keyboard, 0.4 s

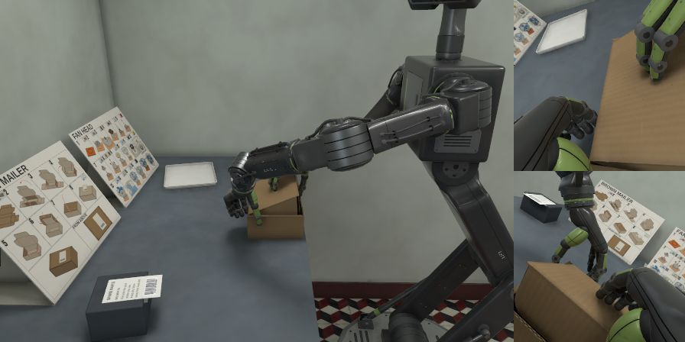R 86 498 1123, -26 94 -23, -92 -31 -22, 71, tips 15 4 125, 21 90 126, 4 90 125, -12 89 122, -28 91 109. L -25 541 1034, 25 97 6, 48 -7 -87, 71, tips 15 -4 124, 21 -90 125, 4 -90 125, -12 -90 122, -27 -90 109. Base. Camera 605, -1 36 93, 100 2 0

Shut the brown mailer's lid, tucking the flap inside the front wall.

R> d4 f3 s1 i3 e1 l6 thumb 0 -6 0 index 0 3 0 middle 0 2 0 ring 0 6 0 little 0 6 -1 L> x1
